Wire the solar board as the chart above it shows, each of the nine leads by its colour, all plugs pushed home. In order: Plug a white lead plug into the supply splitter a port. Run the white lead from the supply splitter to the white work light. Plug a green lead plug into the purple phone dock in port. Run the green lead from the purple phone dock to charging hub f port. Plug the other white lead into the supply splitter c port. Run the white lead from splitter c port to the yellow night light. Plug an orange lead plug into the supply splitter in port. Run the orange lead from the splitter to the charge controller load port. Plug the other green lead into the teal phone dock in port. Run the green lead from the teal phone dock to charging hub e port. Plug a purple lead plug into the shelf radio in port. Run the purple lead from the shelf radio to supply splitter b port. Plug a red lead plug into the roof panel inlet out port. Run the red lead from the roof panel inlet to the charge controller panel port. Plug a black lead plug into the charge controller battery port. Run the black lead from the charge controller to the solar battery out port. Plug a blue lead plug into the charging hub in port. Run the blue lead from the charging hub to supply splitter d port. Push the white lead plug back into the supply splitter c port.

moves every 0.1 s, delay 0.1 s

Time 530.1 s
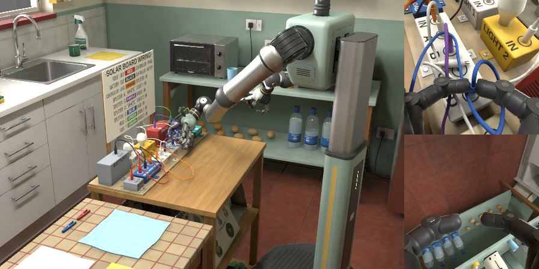C522 R563705837472582550417453530020t500480629i523601630m500518631r477603629e647654866 L463720774437555445434500575004t500513628i523415642m500491630r477413641e526656737

Lr500505503
Lr500505502
Li500503501r500502501
Li500503501r500502501
L501504497i500503501r500503501
L500504496
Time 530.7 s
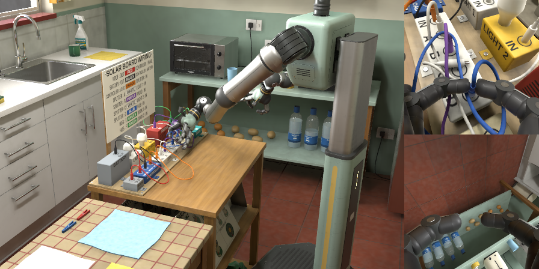C522 R563705837472582550417453530020t500480629i523601630m500518631r477603629e647654866 L463720774437555445434500575004t500512629i523420644m500491630r477419644e526656737

L500505496
L501507497
L502507497
L504507497
L504509497
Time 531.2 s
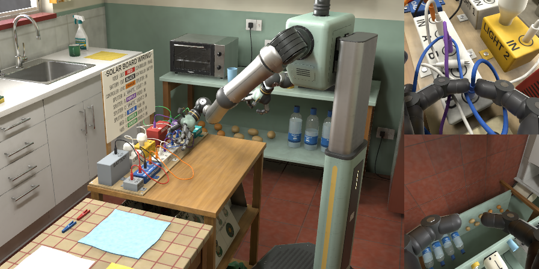C522 R563705837472582550417453530020t500480629i523601630m500518631r477603629e647654866 L463721773437555445434499575003t500512628i523421645m500491630r477422645e526657737

L504511497
L504512497
hold
hold
L505511497
